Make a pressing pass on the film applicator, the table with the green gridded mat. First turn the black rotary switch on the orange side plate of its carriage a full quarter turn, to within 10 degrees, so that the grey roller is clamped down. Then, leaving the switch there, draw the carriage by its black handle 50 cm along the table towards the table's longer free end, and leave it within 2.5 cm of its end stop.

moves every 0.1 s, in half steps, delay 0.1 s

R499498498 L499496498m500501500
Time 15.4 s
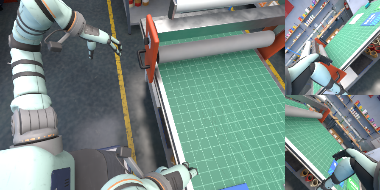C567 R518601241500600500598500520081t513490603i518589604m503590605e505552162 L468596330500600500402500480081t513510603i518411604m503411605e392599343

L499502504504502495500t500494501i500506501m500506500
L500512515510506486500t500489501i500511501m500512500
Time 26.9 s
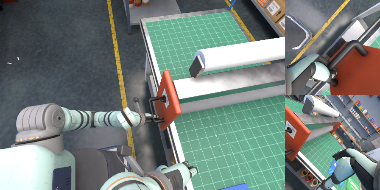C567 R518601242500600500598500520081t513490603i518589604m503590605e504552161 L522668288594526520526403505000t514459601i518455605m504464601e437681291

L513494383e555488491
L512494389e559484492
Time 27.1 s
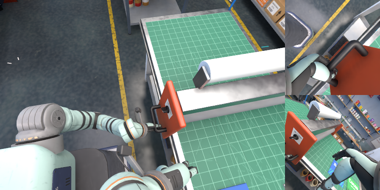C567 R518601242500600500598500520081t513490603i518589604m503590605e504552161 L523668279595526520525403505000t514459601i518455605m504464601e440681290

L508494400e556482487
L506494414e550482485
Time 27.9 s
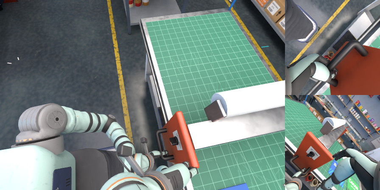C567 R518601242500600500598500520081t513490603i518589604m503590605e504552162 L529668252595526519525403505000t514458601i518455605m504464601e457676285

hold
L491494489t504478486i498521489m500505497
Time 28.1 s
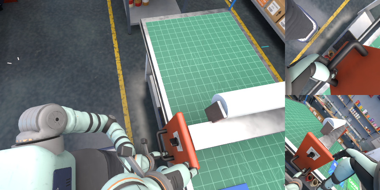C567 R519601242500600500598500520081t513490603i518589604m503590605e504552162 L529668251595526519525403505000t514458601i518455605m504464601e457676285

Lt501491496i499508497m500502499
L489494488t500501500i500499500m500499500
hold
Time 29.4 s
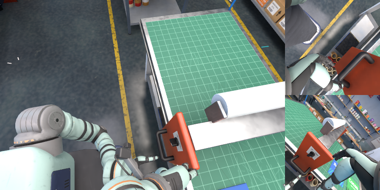C567 R518601241500600500598500520081t513490603i518589604m503590605e504552162 L512663247595526519525403505049t513490604i518430605m503427604e445681273

L460488493
L474490495
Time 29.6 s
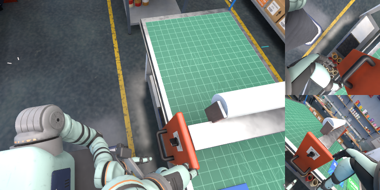C567 R518601241500600500598500520081t513490603i518589604m503590605e504552162 L507662246595526519525403505045t513489604i518432605m503431605e440683267

L487494496
hold
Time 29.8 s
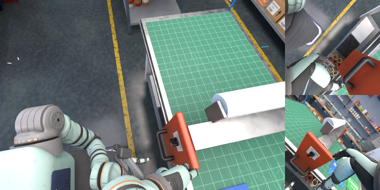C567 R518601241500600500598500520081t513490603i518589604m503590605e504552162 L505661245595526519525403505044t513489604i518432605m503432605e437683265

Lt500500501
hold
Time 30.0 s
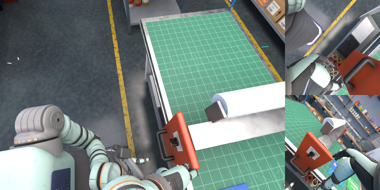C567 R518601241500600500598500520081t513490603i518589604m503590605e504552162 L505661245595526519525403505044t513489604i518432605m503432605e437683265

hold
hold
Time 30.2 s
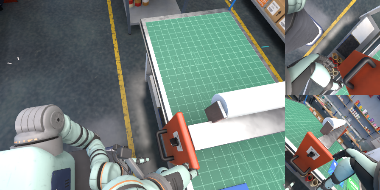C567 R518601241500600500598500520081t513490603i518589604m503590605e504552162 L505661245595526519525403505044t513489605i518432605m503432605e437683265

hold
hold
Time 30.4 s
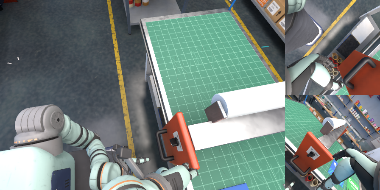C567 R518601241500600500598500520081t513490603i518589604m503590605e504552162 L505661245595526519525403505044t513489605i518432605m503432605e437683265

hold
hold
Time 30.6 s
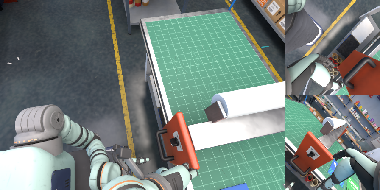C567 R518601241500600500598500520081t513490603i518589604m503590605e504552162 L505661245595526519525403505044t513489605i518432605m503432605e437683265

done
